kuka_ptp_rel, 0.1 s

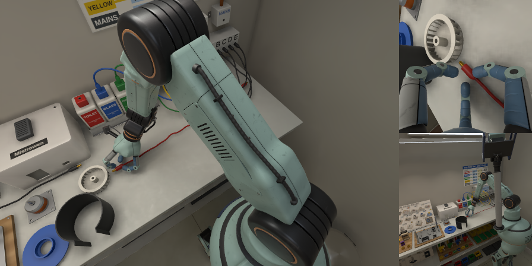R joints -16 43 109 70 39 37, 422 282 22, -7 61 -79, 8 -78 -62, 27, tips 0 -22 133, 19 11 133, -18 11 133. Torso joints 307. Base. Head -32 58. Camera 28 174 695, 45 -28 -85, -53 -85 0

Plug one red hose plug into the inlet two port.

PTP_REL {A1 -0.06, A2 0.39, A3 -0.07, A4 0.43, A5 -0.13, A6 -0.48}
GRIP(26.9)
